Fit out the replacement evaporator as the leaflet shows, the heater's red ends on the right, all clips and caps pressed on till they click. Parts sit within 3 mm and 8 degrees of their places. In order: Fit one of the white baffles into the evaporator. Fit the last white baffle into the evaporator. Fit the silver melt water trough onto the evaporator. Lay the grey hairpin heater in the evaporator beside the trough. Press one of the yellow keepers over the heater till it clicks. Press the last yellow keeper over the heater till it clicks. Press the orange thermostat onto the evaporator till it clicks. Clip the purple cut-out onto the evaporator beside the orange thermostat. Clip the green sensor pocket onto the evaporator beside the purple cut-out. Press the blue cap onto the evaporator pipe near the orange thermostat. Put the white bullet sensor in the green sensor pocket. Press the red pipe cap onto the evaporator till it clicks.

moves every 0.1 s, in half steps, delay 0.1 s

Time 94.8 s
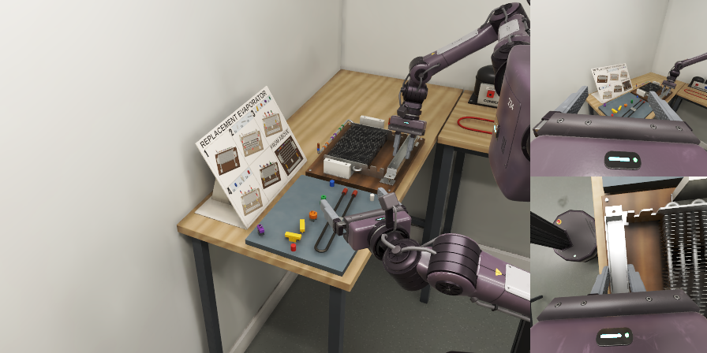C533 R605744641480591464413500549032e676634647 L538656469471507595596502529110e634672397

R500518500499500502500
R503518499
R503516499
R503512499
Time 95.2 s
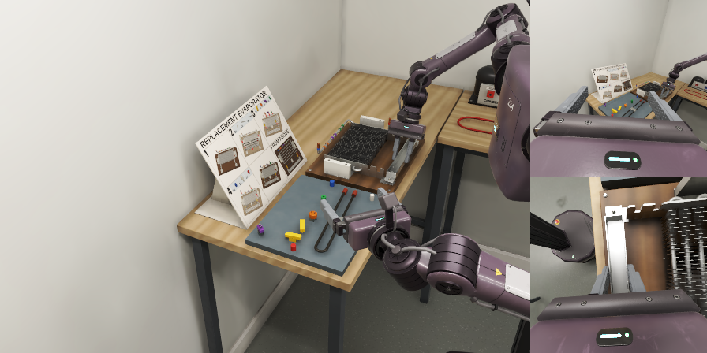C533 R605748641479591464413500549032e674635647 L538656469471507595596502529110e634672397

hold
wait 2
R503502499500500500510
hold
hold
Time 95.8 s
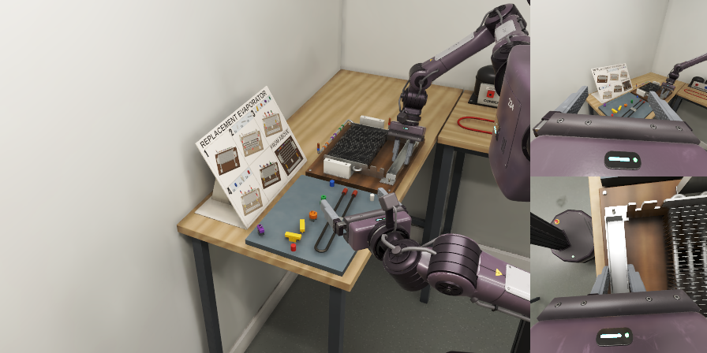C533 R605749641479591464413500549032e673635648 L538656469471507595596502529110e634672397

hold
hold
hold
R501494498
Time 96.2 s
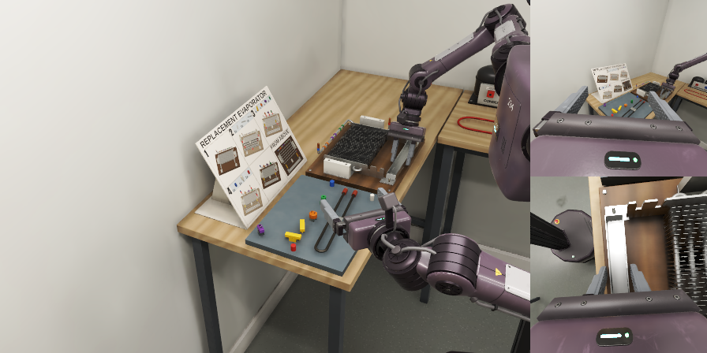C533 R605749641479591464413500549042e673635648 L538656469471507595596502529110e634672397

R501478498
R497462495500502500500
R484458478500512500500
R467464460500522500500
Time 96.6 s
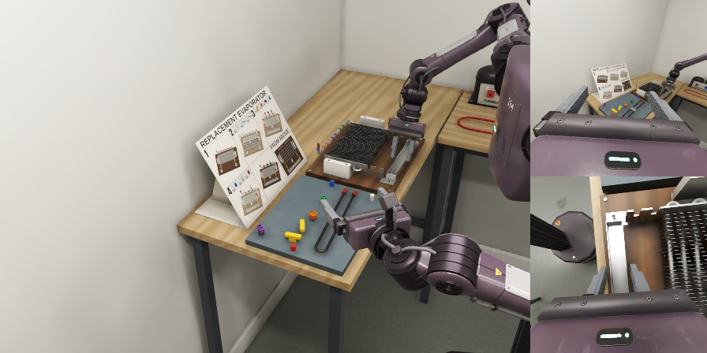C533 R604744641479591464414500550042e675634647 L538656469471507595596502529110e634672397

R457472446500530500500e509506497
R450476442500534500500e503510499
R446480438500536500500
R448486439500534500500
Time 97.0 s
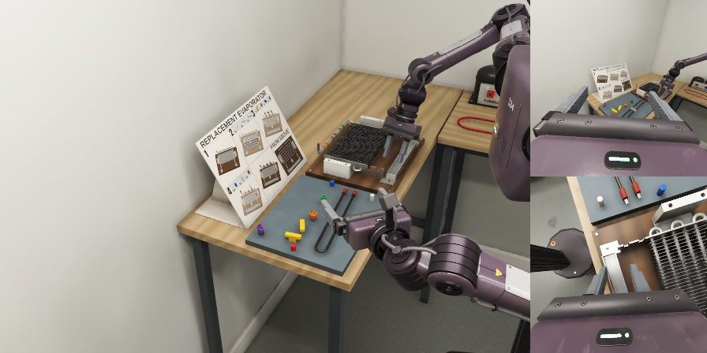C533 R594738629471591470428500569042e678634646 L538656469471507595596502529110e634672397

R450488440500534500500
R450490440500536500500
R448490441500536500500
R450492442500536500500
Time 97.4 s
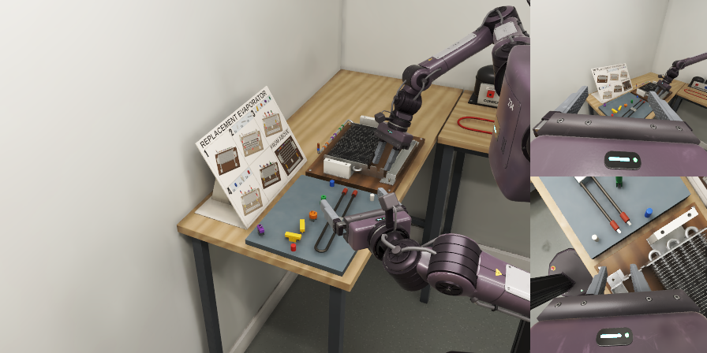C533 R582736616465591479448500586042e672636648 L538656469471507595596502529110e634672397

R450494440500536500500
R450496440500534500500
R450498440500534500500
R451500442500536500500
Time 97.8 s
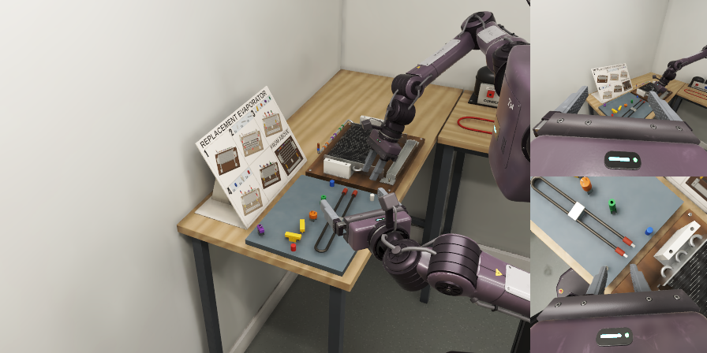C533 R570735602461591489473500596042e657640650 L538656469471507595596502529110e634672397

R451500442500536500500e389516485
R452502440500536500500
R451504442500536500500
R454508441499536497500
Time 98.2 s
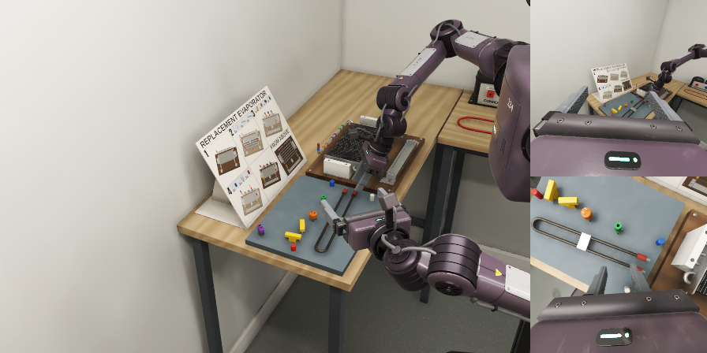C533 R559736589459591500499500600042e634644647 L538656469471507595596502529110e634672397

R453510443501536498500
R455514443500534500500
R460516447500530500500
R466518455500528500500
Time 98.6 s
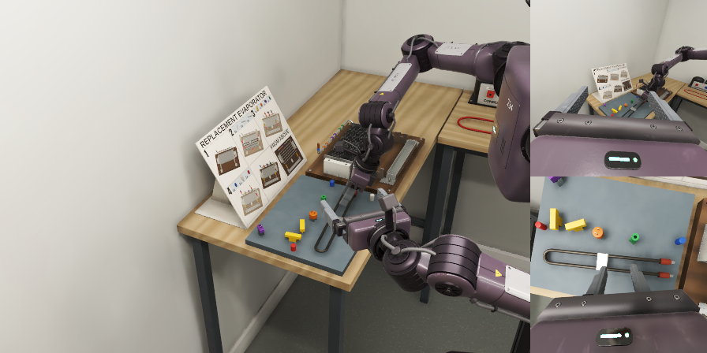C533 R549739577462592510525500597042e610650635 L538656469471507595596501529110e635672397

R473520466500522500500
R483520475498516499500
R491510489
R500502500499502502500
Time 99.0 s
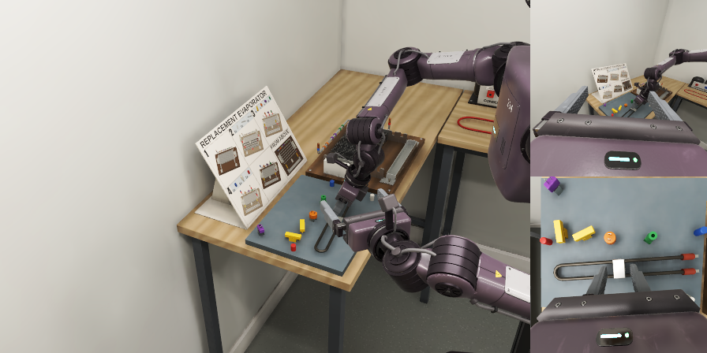C533 R543743569464592515539500592042e599655623 L538656469471507595596501529110e635672397

R503500503
hold
hold
hold
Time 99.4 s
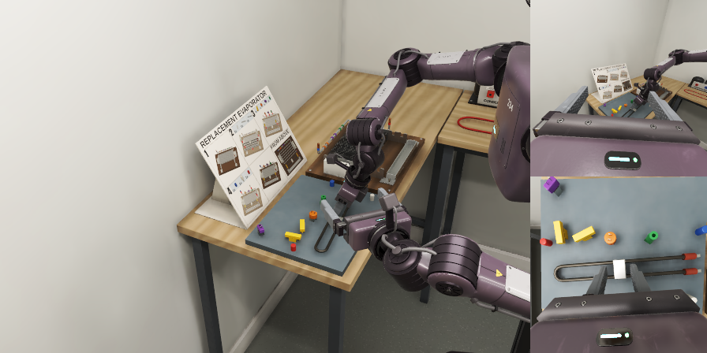C533 R543743570463592515539500592042e599655623 L538656469471507595596502529110e635672397

hold
R503498503
hold
hold
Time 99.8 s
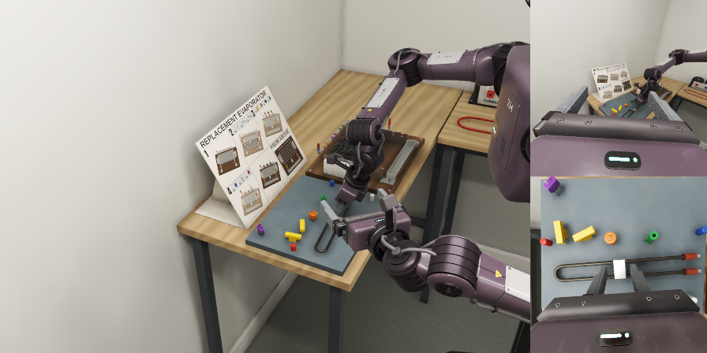C533 R543743570463592515539500592042e599655623 L538656469471507595596502529110e635672397

hold
hold
R501510503
R501520504501502498500
R503526505
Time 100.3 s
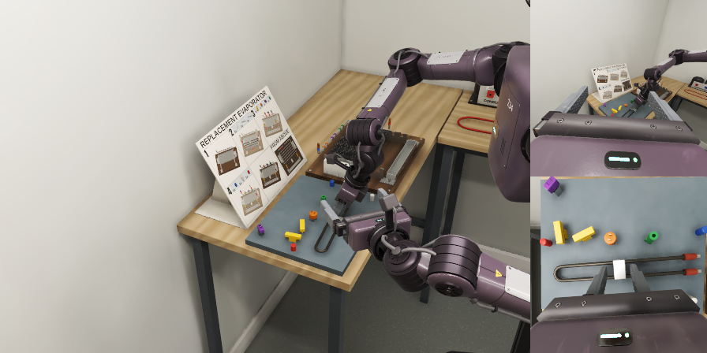C533 R543744570463592515539500592042e599656623 L538656469471507595596502529110e635672397

R501524503
R502520501
R504516501
R504508501
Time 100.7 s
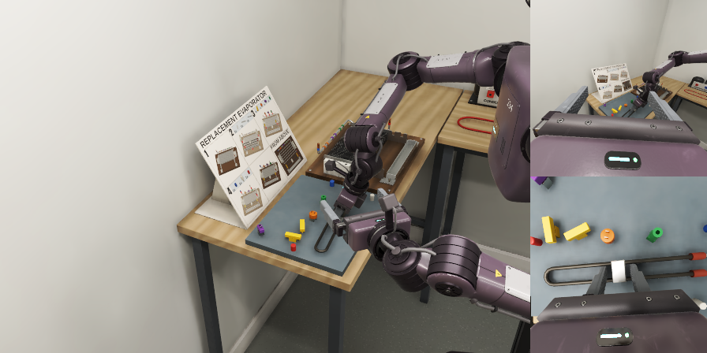C533 R542749570464592516540500592042e599658622 L538656469471507595596502529110e635672397

hold
hold
R502498501500500500460
R502498501500500500460
R502498501499500502460
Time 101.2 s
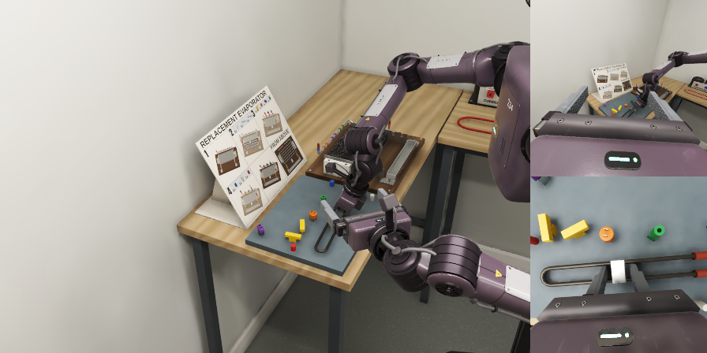C533 R543751570464592516540499592042e599658622 L538656469471507595596502529110e635672397

hold
R503500503500500500468
hold
R503496503
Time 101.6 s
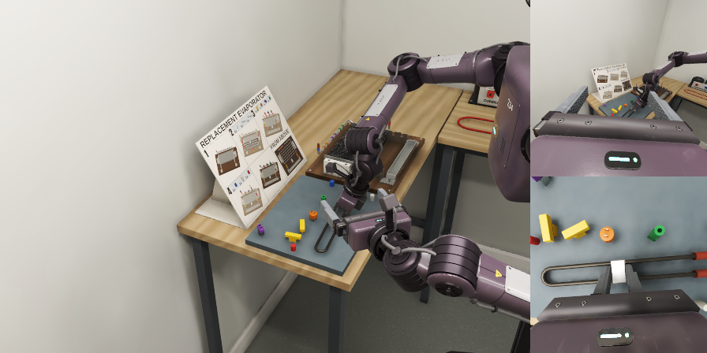C533 R542750570464592516540500592025e599658622 L538656469471507595596502529110e635672397

R506484506
R508468513
R518458529
R531456546500502500500
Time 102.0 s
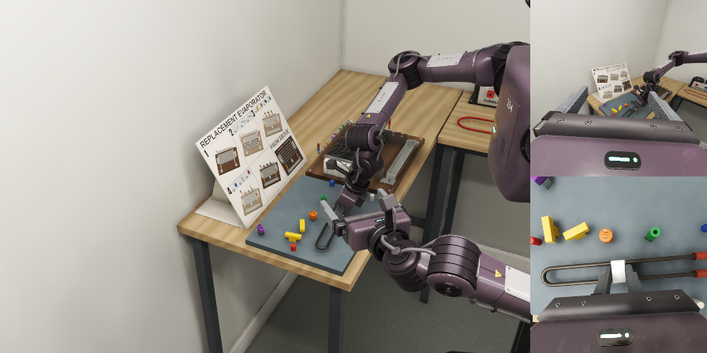C533 R543747571464592516540500592025e600657623 L538656469471507595596501529110e635672397

R542456564e546466553
R551460577500502500500
R554466585500502500500
R556474587500504500500
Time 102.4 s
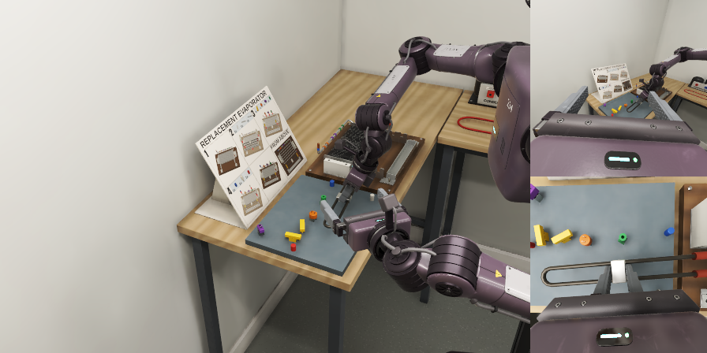C533 R551738584464592516541500591025e610650635 L538656469471507595596501529110e635672397

R555478589
R557482590500502500500
R557484590500504500500
R559488591
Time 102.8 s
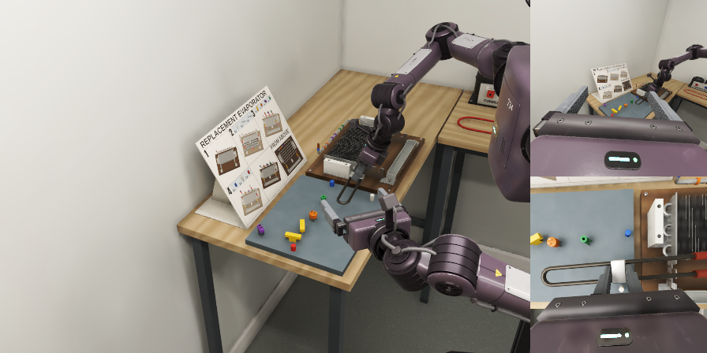C533 R563733604464592517543500590025e633645647 L538656469471507595596502529110e635672397

R557492590500504500500
R558494588
R559498591502504501500
R559502591
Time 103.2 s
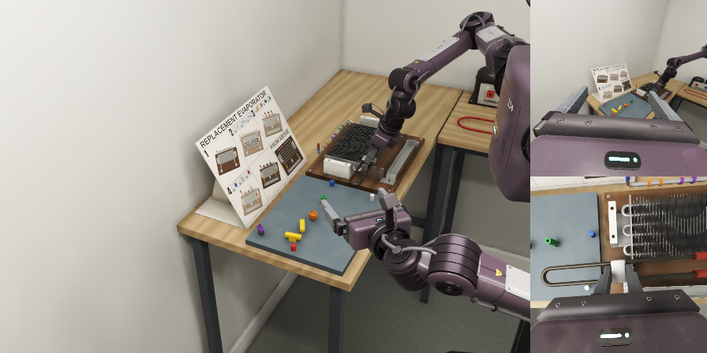C533 R576731623465592517545500589025e658639650 L538656469471507595596502529110e634672397

R558508588500502500500
R554512585500504500500e567484482
R547516574e549492484
R539518561
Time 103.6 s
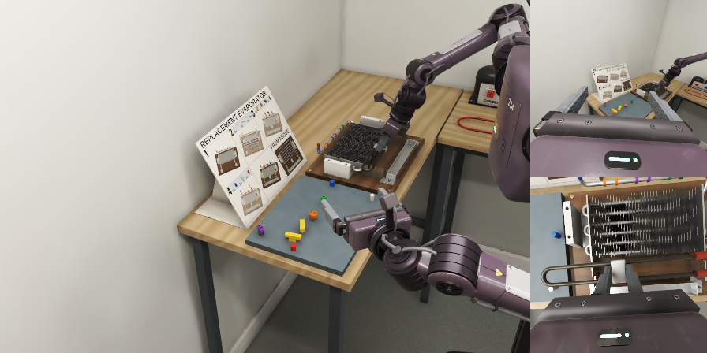C533 R588733643465592519547500588025e677634646 L538656469471507595596502529110e634672397

R531520546
R522520530501502498500
R512512514
hold
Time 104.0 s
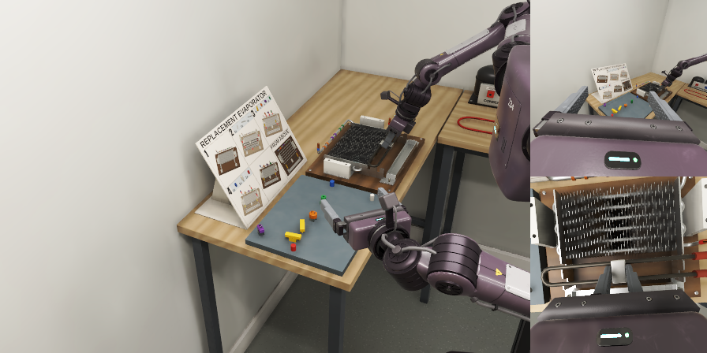C533 R594738654466592519548500588025e682633645 L538656469471507595596502529110e634672397

hold
hold
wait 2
R503496497
hold
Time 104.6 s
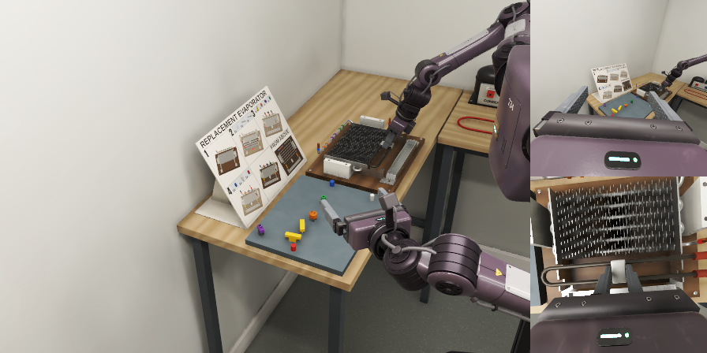C533 R595739654466592519549500587025e681633645 L538656469471507595596502529110e634672397

R503498499
hold
hold
R501508498
R500518500
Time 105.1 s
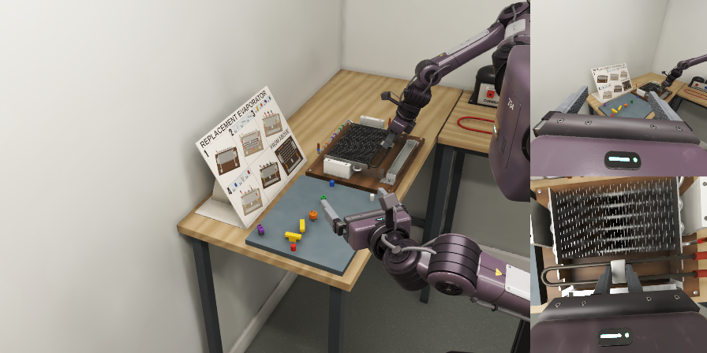C533 R595739654466592519549500587025e682633645 L538656469471507595596502529110e634672397

R500522500
R500522500
R501518498499500502500
R503514499
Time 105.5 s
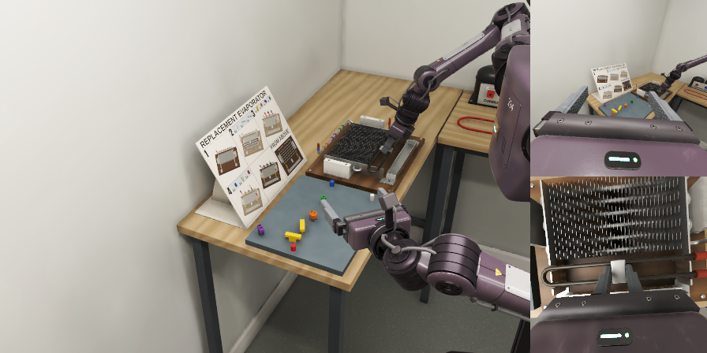C533 R594744654466592519549500587025e679634646 L538656469471507595596502529110e634672397

hold
hold
hold
R503504499500500500511
hold
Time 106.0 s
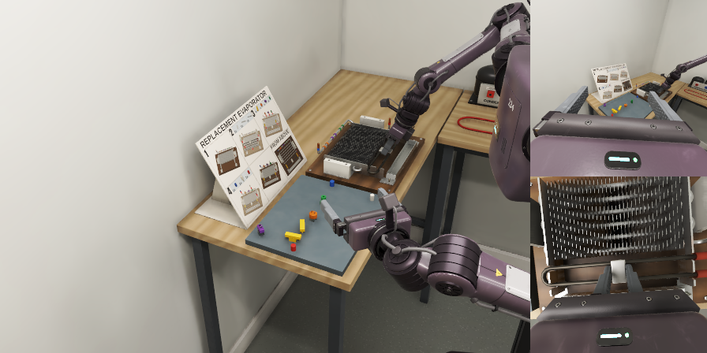C533 R594745654466592519549500587025e678634646 L538656469471507595596502529110e634672397

hold
hold
R502496501
R501478496500498500500
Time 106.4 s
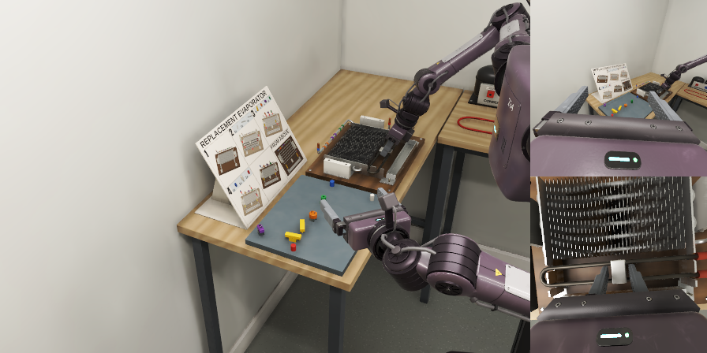C533 R594745654466592519549500587036e677634646 L538656469471507595596502529110e634672397

R495462490500494500500
R483460475500486500500
R469466460500476500500
R457474450500470500500
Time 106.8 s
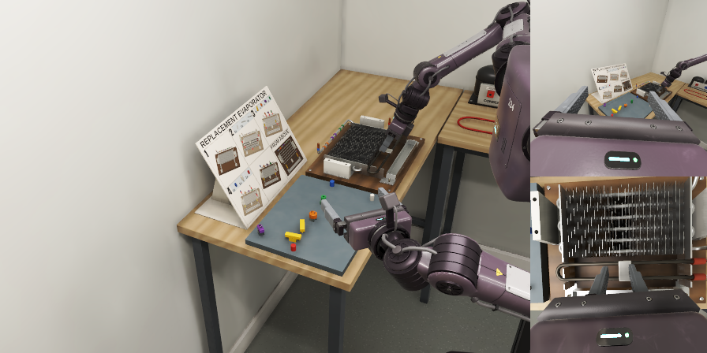C533 R591738650464592516542500591036e680633645 L539656469471507595596502529110e634672397

R453480445500466500500
R453484445499466502500
R453488443499464502500
R456490442501464503500
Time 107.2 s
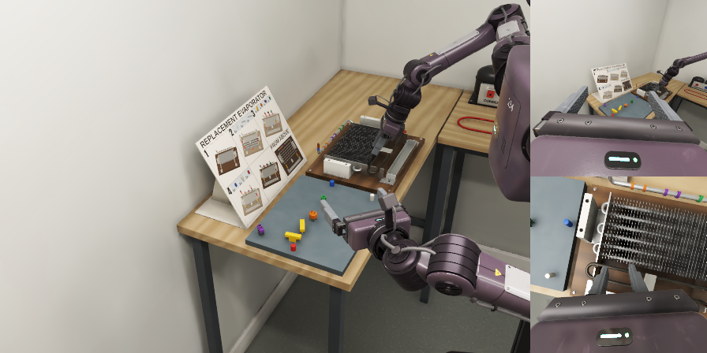C533 R581734639461592507517500598036e674635647 L538656469471507595596502529110e634672397

R456492442502466501500
R453494443500466500500
R453496443499464502500
R455498443499464502500
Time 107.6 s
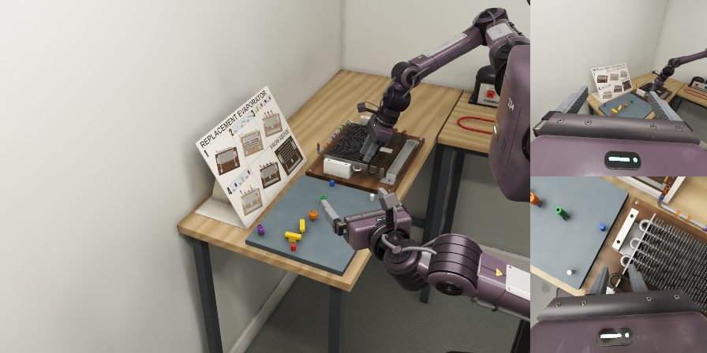C533 R570733626460592496490500600036e665638649 L538656469471507595596502529110e634672397

R455498443499464502500
R455498443499466502500
R457498444500466500500e433510499
R455500443500464500500
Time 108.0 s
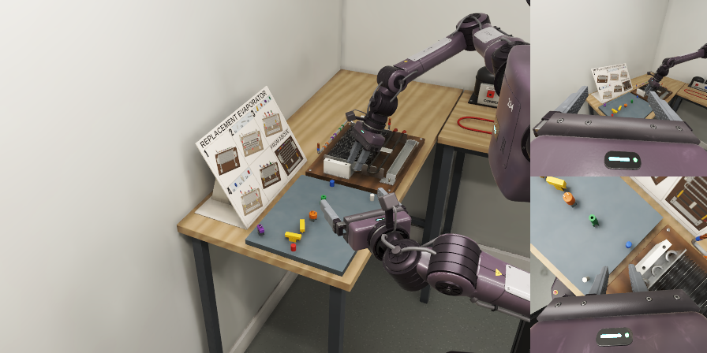C533 R560733613462591485464500593036e653641650 L538656469471507595596502529110e634672397

R455500443499464502500
R458504442499466502500
R458502442499466502500
R457502444500464500500
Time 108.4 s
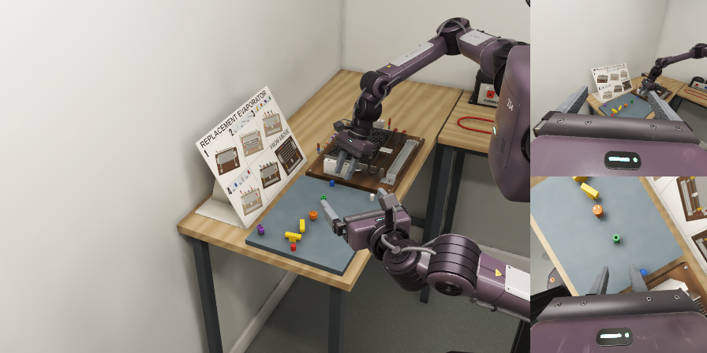C533 R550734601466591475440500580036e638643648 L538656469471507595596502529110e634672397

R457502444500464500500
R457504444499466502500
R459506445497466501500
R459506445498464499500
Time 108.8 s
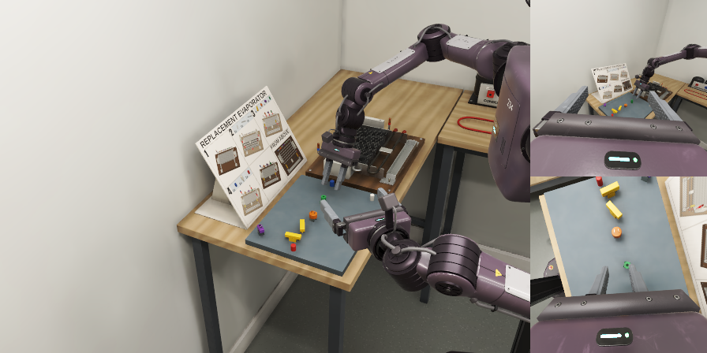C533 R540735588474591467421500561036e623646643 L538656469471507595596502529110e635672397

R459506445500464500500
R459508445499466502500e426498449
R458508447499466502500
R458508448499466502500
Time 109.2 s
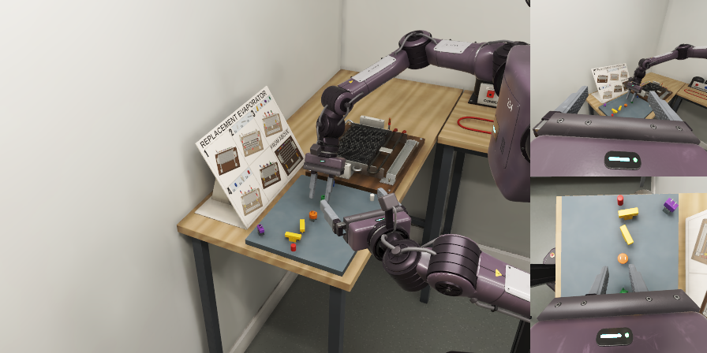C533 R530737576484590460407500538036e608646634 L538656469471507595596502529110e635672397

R462510448500466500500
R464510455500470500500
R469510460499474502500
R478510470499478502500
